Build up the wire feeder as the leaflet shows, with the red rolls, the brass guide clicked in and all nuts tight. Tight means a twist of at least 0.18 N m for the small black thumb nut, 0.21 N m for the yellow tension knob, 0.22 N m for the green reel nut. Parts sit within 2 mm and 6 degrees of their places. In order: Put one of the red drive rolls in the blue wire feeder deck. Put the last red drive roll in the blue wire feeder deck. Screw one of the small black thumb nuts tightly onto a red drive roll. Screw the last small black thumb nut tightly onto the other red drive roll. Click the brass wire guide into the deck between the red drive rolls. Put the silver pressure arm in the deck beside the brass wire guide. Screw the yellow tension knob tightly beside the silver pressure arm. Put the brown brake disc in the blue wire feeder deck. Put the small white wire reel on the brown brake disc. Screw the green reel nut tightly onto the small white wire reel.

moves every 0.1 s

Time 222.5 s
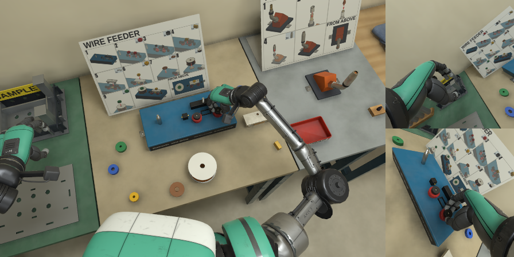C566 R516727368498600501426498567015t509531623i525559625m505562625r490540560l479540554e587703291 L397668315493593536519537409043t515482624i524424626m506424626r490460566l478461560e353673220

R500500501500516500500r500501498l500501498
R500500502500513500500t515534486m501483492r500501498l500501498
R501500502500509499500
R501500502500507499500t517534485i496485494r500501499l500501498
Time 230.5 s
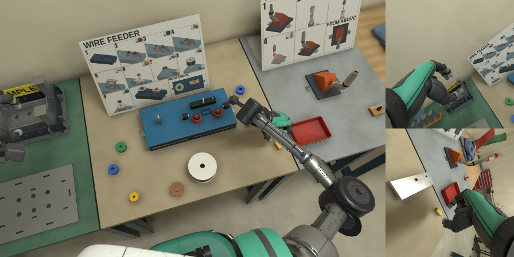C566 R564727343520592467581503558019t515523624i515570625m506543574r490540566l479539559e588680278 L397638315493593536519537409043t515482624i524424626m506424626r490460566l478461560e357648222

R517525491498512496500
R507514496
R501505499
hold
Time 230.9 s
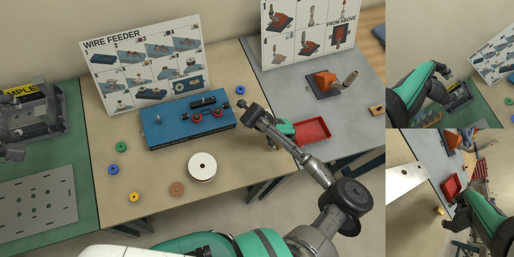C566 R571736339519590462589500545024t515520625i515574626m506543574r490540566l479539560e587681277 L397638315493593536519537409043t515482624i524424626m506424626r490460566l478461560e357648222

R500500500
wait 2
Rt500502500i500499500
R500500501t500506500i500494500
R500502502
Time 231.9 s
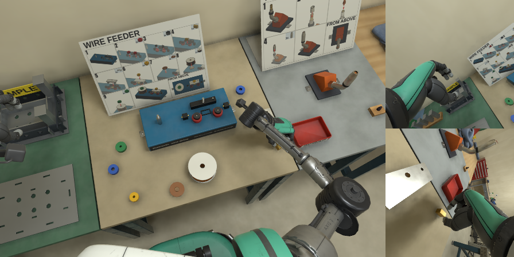C566 R570738341519591462589500545012t515528624i516566625m506543574r490540566l479539560e586682278 L397638315493593536519537409043t515482624i524424626m506424626r490460566l478461560e357648222

R500505500t501509498i501491498m500500498r500500498l500500498
R500505499t499494502i498507502m500500502r500500501l500500501
R500505500m500500501r500500501
R500505500
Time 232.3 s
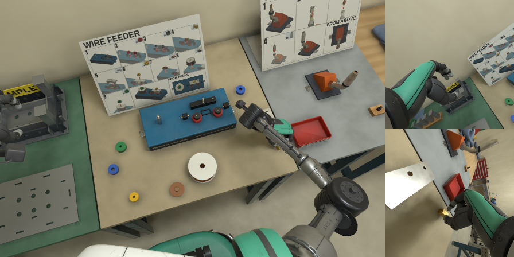C566 R570740341519591462589500545004t516533623i516561624m506543573r490540565l478539559e586683278 L397638315493593536519537409043t515482624i524424626m506424626r490460566l478461560e357648222

R500505500
R500505500
R500505500i500501500
R500505500
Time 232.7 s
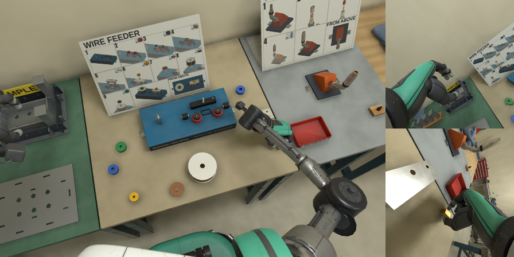C566 R570743341519591462589500545011t515528624i515565625m506544574r490540566l478539559e585684278 L397638315493593536519537409043t515482624i524424626m506424626r490460566l478461560e357648222

R500505500
R500505500
R500505499
R500505499
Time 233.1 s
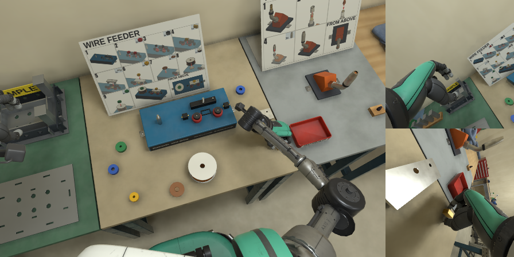C566 R570745341519591462589500545011t515528624i515565625m506544574r490540566l478539559e585685278 L397638315493593536519537409043t515482624i524424626m506424626r490460566l478461560e357648222

R500505500
R500499500
hold
R501500500
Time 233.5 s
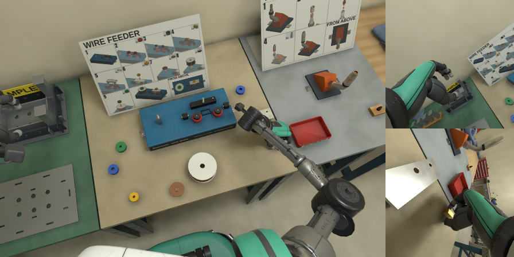C566 R570745341519591463589500545011t515528624i515565625m506544574r490540566l478539559e585685278 L397638315493593536519537409043t515482624i524424626m506424626r490460566l478461560e357648222

hold
hold
hold
R501497499500501500500t500505500i500496500
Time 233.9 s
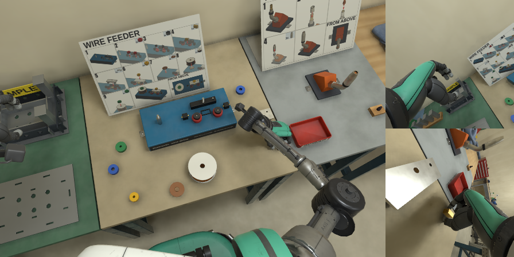C566 R570745341519591463589500545012t515528624i515565625m506544574r490540566l478539559e585685278 L397638315493593536519537409043t515482624i524424626m506424626r490460566l478461560e357648222

R501494499
R501494499t500505500i500495500
Rt500504500i500495500
Rt500504500i500495500
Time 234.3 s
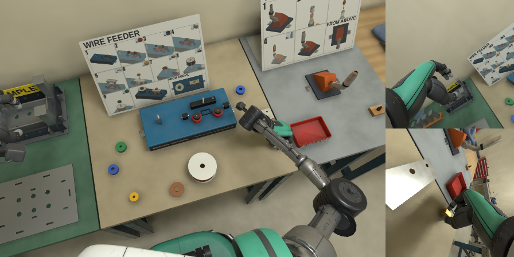C566 R571743341519591462590500544004t515533624i515561626m506544574r490540566l478539559e585684278 L397638315493593536519537409043t515482624i524424626m506424626r490460566l478461560e357648222

Rt501500500i500499500
Rt501509497i502490497m500500499r500500499l501500499
Rt502518493i503481492m500500497r500500497l501500497
Rt503525490i505475489
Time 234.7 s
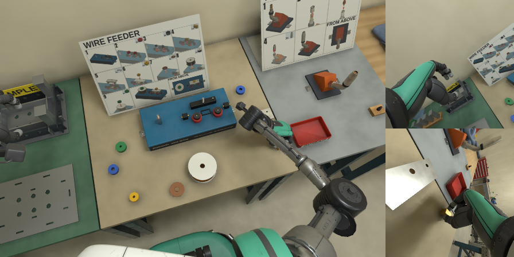C566 R571743341519591462590500544002t515535624i516559625m506544573r490540565l479539558e585684278 L397638315493593536519537409043t515482624i524424626m506424626r490460566l478461560e357648222

R500498500m500500497r500500497l501500497
R500488500t502524490m500500497r500500497l501500498
R500475500m500500497l501501498
R498458501500497500500m500500497r500500497l500500498e510475505
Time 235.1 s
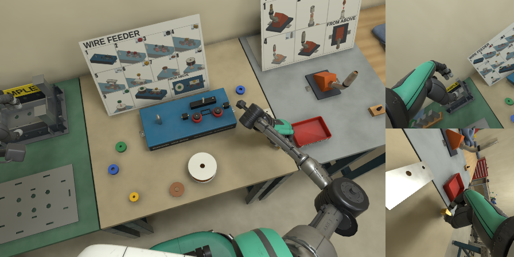C566 R571738341519591462589500545001t515536624i516558625m506544569r490540561l479539555e586683278 L397638315493593536519537409043t515482624i524424626m506424626r490460566l478461560e357648222

R496445503500494500500e515455509
R487441506500487500500m500500497r500501497l500500498e511453511
R475444510499479501500e504466510
R461456516499473501500e493483514
